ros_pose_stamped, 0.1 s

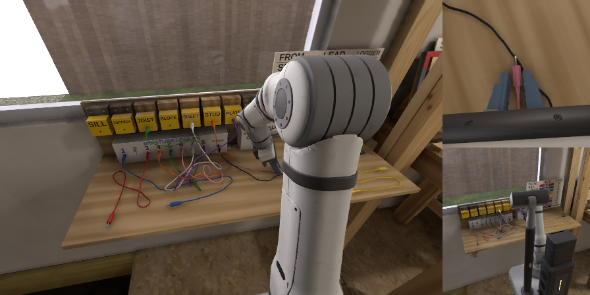R 482 -138 23, -14 -48 -87, -96 27 1, 17. Base. Head -9 38. Camera 9 137 512, 78 -12 -61, -15 -99 0
pose: {position: {x: 0.4817, y: -0.1381, z: 0.0230}, orientation: {x: 0.585, y: -0.769, z: 0.153, w: 0.208}}
gripper: {position: 0.0167}
base: {forward: 0.0000, left: 0.0000, turn_left: 0.000}
head: {pan: -0.152, tilt: 0.660}

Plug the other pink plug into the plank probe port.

pose: {position: {x: 0.4814, y: -0.1404, z: 0.0188}, orientation: {x: 0.586, y: -0.768, z: 0.155, w: 0.207}}
